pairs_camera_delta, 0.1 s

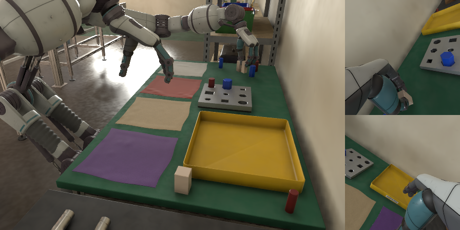R -81 -124 806, 0 88 47, 97 10 -20, 119, tips 21 -13 152, 30 130 154, 6 130 155. L 367 -265 1361, 0 89 46, -61 -36 70, 13, tips 21 -39 153, 30 -73 155, 6 -72 154. Base. Camera 1303, 0 -88 -47

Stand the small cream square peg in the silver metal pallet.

R: position x=+0 y=+0 z=+0 | L: position x=-6 y=+2 z=-26 rotation rx=-0.5 ry=-6.2 rz=-3.6 grip=-13 thumb thumb_x=+2 thumb_y=-11 thumb_z=-3 index index_x=+0 index_y=+8 index_z=-2 middle middle_x=+0 middle_y=+3 middle_z=-1 | base forward=+0 left=+0 turn_left=+0.0
